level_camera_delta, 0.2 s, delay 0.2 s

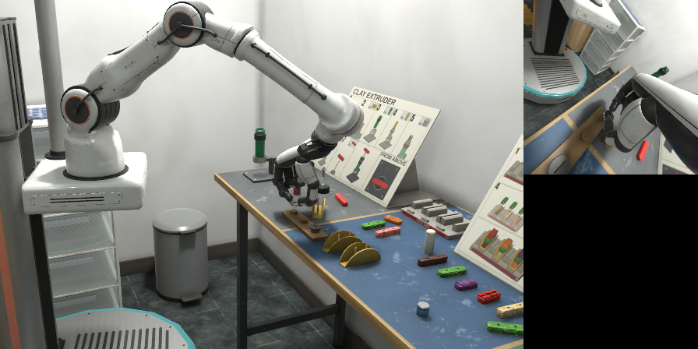R 96 510 1302, 6 100 7, -67 -1 74, 10, tips 24 43 155, 25 86 157, 9 63 92, -15 60 81, -31 59 74. Base. Camera 549, 0 32 95, 100 -1 0

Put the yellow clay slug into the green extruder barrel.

R505501505494494505490t500505498i501495498m500500500r500500500l501500500 B500500500
